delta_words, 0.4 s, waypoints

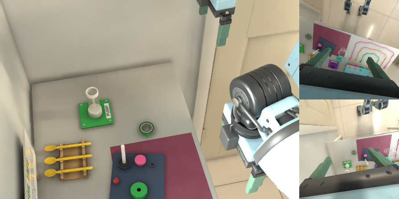R 150 716 806, 0 100 0, 28 0 -96, 110. L 167 720 424, 0 100 0, 28 0 -96, 110. Base. Camera 1087, 0 78 62, 100 1 0

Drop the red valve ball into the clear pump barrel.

B505497514
